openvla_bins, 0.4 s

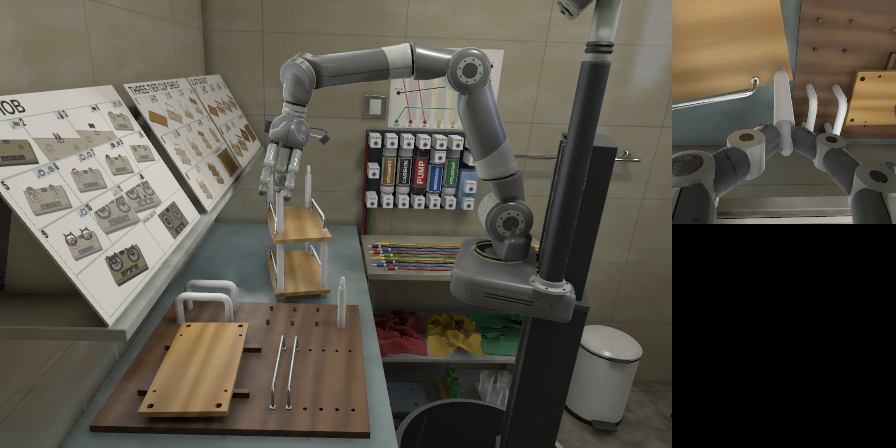R -147 -108 1186, -23 93 28, 0 29 -96, 5, tips 0 -14 175, 30 95 176, 0 14 178, -30 95 176. Camera 647, 3 -94 -33

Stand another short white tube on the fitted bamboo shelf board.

127 143 134 128 128 128 0 128 128 128 128 128 128 128 128 128 128 128 128
